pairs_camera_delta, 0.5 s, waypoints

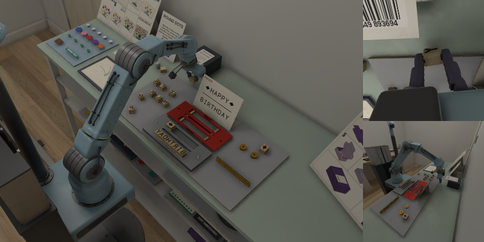R 41 -204 1590, 13 53 84, 79 45 -41, 27. Camera 1087, 0 -67 -74

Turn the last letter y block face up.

position x=-51 y=+27 z=-42 rotation rx=-0.5 ry=+0.0 rz=+0.0 grip=-16
